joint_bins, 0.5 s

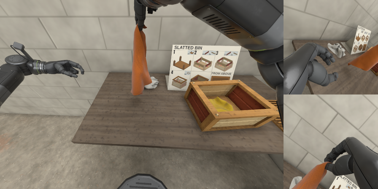R joints 122 17 -68 99 45 -89 66, 553 31 417, 59 11 -80, 78 14 60, 0, tips 16 36 126, 23 49 125, 9 51 127, -10 43 56, -22 41 51. L joints 89 60 -66 52 146 -81 -3, 576 364 200, -27 -87 -40, -96 29 0, 27, tips 15 -26 125, 24 -68 125, 6 -68 125, -10 -40 66, -21 -39 60. Torso joints 184. Base. Head 3 35. Camera 162 8 469, 71 4 -70, 5 -100 -1

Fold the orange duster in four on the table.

114 152 143 139 155 174 90 0 128 128 128 128 128 128 128 128 128 128 128 128 128 128 128 126 124 130 131 130 127 128 71 128 128 128 128 128 128 128 128 128 128 128 128 128 128 128 127 128 128 128 128 128
